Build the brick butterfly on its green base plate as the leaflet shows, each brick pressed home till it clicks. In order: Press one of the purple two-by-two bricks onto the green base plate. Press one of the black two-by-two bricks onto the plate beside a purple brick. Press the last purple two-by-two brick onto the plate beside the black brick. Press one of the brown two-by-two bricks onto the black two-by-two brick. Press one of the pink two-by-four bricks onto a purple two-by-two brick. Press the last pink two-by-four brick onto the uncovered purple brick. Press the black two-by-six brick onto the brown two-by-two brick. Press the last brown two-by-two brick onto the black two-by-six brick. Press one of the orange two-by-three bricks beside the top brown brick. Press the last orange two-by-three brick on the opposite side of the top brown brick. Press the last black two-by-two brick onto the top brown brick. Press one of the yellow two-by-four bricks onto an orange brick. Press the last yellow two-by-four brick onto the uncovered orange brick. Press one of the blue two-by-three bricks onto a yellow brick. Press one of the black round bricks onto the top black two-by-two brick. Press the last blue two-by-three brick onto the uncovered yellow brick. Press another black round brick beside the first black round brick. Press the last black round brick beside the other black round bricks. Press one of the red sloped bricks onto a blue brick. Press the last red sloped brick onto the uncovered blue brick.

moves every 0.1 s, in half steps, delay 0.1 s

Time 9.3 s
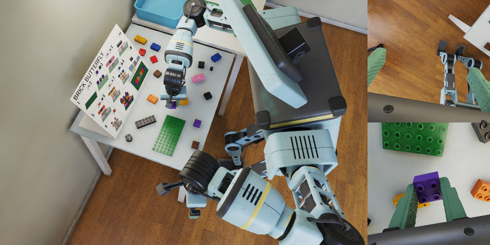C563 R500806422500600500400500501031e522734496 L515717300500600500497501600110e583665264

R503518402500546502500
R501532437498534502500
R502544474498522500500
R499532494500510500500
R500510500
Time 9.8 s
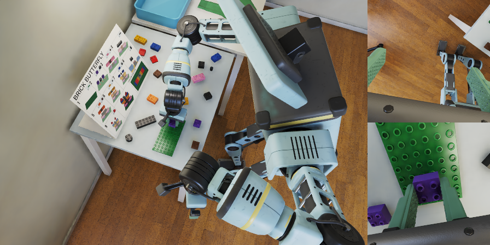C563 R501813405500600500405500531031e516741478 L515717299500600500497500600110e583666264

hold
hold
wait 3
R500500502
hold
hold
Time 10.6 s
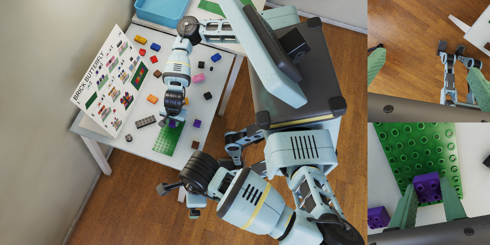C563 R501814405500600500405500532031e516742478 L515717300500600500497500600110e583666264

hold
R502506500
R502512500
R500512500
R500510500
R502510500
